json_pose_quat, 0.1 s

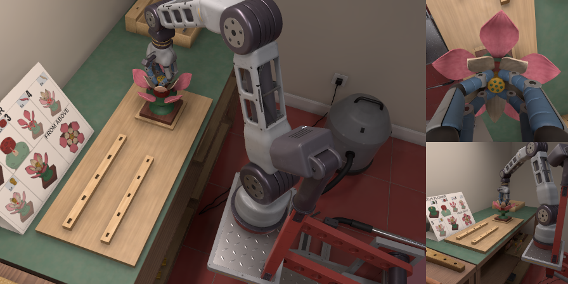R 726 -283 179, 1 -1 -100, 96 -27 1, 6, tips 19 -12 146, 18 10 147, -18 6 145, -18 -8 145. Base. Camera 356 687 1147, 11 -62 -78, -96 -28 9
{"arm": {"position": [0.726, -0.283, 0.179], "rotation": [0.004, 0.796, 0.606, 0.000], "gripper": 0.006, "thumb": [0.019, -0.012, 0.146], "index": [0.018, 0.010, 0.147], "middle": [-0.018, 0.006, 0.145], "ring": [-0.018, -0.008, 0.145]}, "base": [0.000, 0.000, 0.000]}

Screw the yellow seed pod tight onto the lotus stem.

{"arm": {"position": [0.726, -0.282, 0.180], "rotation": [0.003, 0.871, 0.491, 0.000], "gripper": 0.000, "thumb": [0.018, -0.001, 0.140], "index": [0.018, -0.009, 0.137], "middle": [-0.018, -0.007, 0.138], "ring": [-0.018, 0.007, 0.138]}}
